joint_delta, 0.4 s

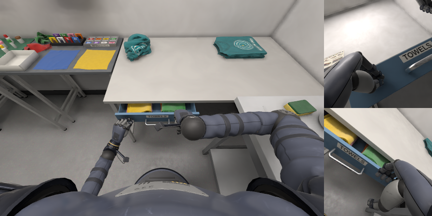R joints 55 35 -88 137 20 -101 92, 374 -75 853, 0 1 -100, 100 1 0, 57, tips 14 11 124, 21 83 126, 4 83 125, -13 83 122, -28 85 110. L joints -17 13 -4 81 -17 52 28, 448 180 748, 86 -42 -30, -27 13 -95, 0, tips 14 -41 124, 21 -50 125, 4 -50 125, -12 -48 120, -27 -53 109. Torso joints 676. Base. Head 0 56. Camera 121 0 1376, 56 0 -83, 0 -100 0

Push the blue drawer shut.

R500500501499501500500501t500500500i500500500m500500500r500500500l500500500 L544494480467543478455500t501496499i500499500m500501499r499497502l500500500 B500500500
